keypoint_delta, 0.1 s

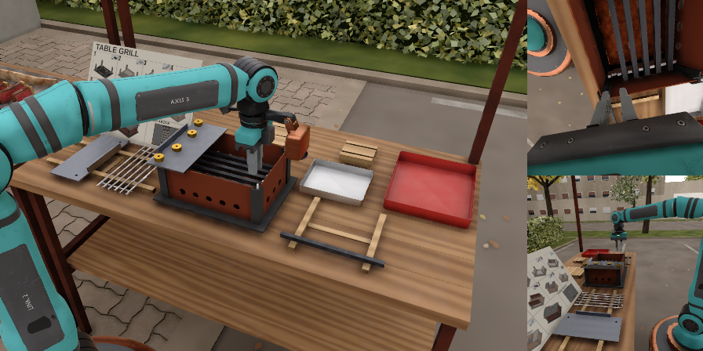R -21 629 907, 1 100 -1, 41 0 91, 17. Base. Camera 796, 0 59 81, 100 0 0

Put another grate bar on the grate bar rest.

R436502547498500502498499502 B500500500
